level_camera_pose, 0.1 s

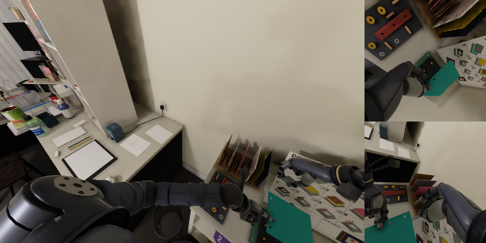R 391 459 212, -14 99 0, -30 -4 95, 17, tips 15 31 125, 24 63 126, 6 62 125, -10 40 66, -21 39 60. L 330 584 122, 86 25 -44, 6 -91 -41, 0, tips 16 -41 124, 23 -54 125, 8 -51 125, -10 -42 56, -22 -42 51. Base. Camera 740, 0 64 77, 100 0 0
R598615303486599500470496595017t500500500i500500500m500500500r500500500l500500500 L582646280586525456506409459000t500500500i500500500m500500500r500500500l500500500 B500500500

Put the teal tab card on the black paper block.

R597621303491600500461497592017 L584650279583520448505404472000t500482493i499507497m498509495l501500500
